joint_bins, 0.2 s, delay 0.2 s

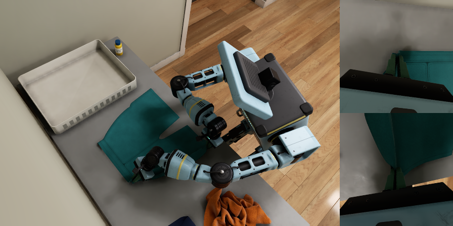R joints 107 8 -85 119 81 -98 93, 323 28 87, 1 1 -100, 29 -96 0, 4. L joints 109 4 -90 48 -125 66 -118, 748 74 54, 54 9 -84, 16 -99 0, 7. Torso joints 389. Base. Camera 797 508 1367, -23 -49 -84, -94 33 6

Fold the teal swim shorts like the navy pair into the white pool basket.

143 137 131 133 145 131 131 0 132 130 129 136 127 130 129 19 126 128 128 128
